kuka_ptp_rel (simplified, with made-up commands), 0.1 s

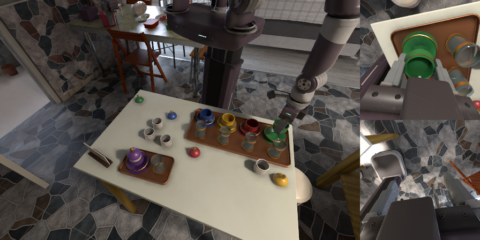R joints 53 13 33 99 0 35 -53, 277 -473 1099, 0 0 -100, 0 -100 0, 94. L joints 78 42 45 87 -1 6 17, 130 507 885, 0 -1 -100, 100 7 0, 55. Torso joints 859. Base. Camera 733 551 1433, -44 -50 -74, -72 69 -4

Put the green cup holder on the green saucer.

L: PTP_REL {A1 0.09, A2 1.58, A3 0.17, A4 -1.09, A5 -0.08, A6 -0.66, A7 -0.01}
L: GRIP(46.1)
